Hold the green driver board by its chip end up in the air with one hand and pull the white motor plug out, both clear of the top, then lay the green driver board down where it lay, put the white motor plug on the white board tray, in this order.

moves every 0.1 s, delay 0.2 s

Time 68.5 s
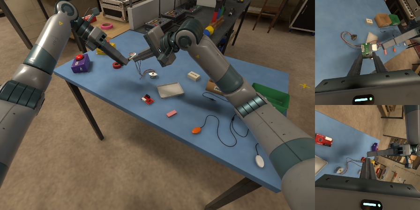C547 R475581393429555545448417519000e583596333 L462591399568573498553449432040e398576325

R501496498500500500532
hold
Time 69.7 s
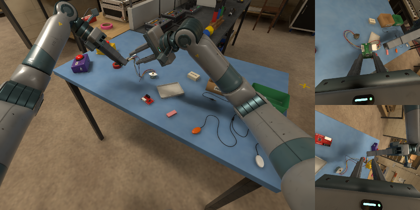C547 R474581394429555545448417519032e582596333 L461593401566575500556450434039e398576324

R495503500506514499491
R492505501509518498500
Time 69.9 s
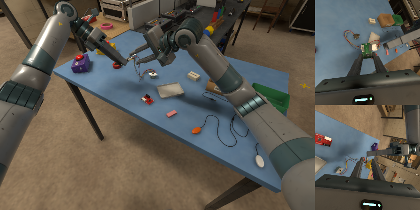C547 R474581394429554545448417519028e582596333 L461593401566575500556450434039e398576324

R491505503510518497497
R490505506509514497500
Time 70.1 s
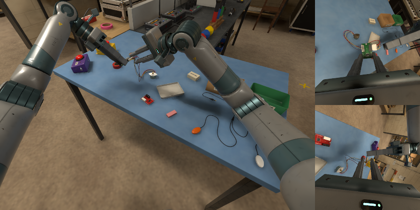C547 R474582394433553551449416521023e580598333 L461593401566575500556450434039e397576324

R490506509506510498500
R492507510504506498500
